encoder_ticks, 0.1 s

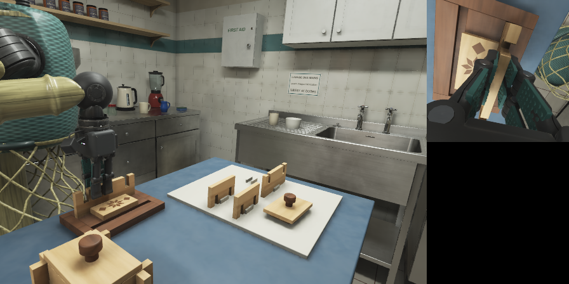R joints 126 113 52 135 -103 -96 -17, 384 -537 74, 0 0 -100, -68 73 0, 12. Torso joints 737. Base. Camera 524 -1144 349, 22 94 -25, 98 -21 4
3476,3336,2641,3584,880,953,1853,12,737,0,0,2048

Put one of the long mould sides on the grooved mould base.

3476,3337,2641,3585,879,954,1853,26,737,0,0,2048
